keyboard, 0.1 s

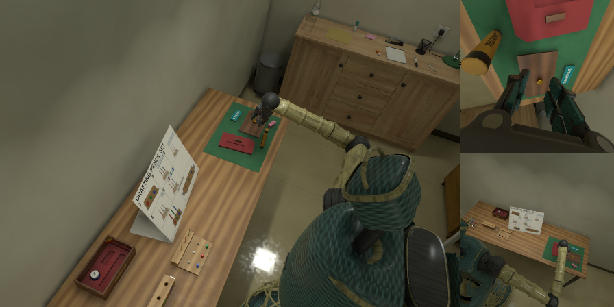R 305 1178 1311, -5 90 43, -74 -32 59, 40. Base. Camera 1315, 10 74 66, 99 -13 0

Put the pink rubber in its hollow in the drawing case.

> d17 f6 w16 q1
